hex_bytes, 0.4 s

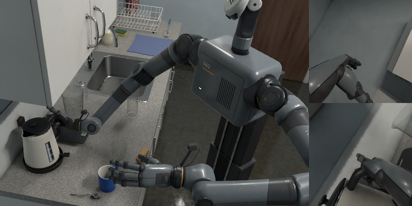R -431 993 1113, -81 -8 -58, -59 11 80, 0, tips 68 95 78, 24 43 78, 6 35 57, -13 41 65. L -22 705 643, -76 26 60, 65 35 67, 96, tips 17 13 122, 29 -106 123, 6 -107 125, -18 -107 121. Camera 1162, 5 60 80, 100 -8 0

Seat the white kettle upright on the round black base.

80681B7DC7FF800800FFF8008008008008008008008008008008008008038017FB7FF800800000800800800800800800800800800800800800
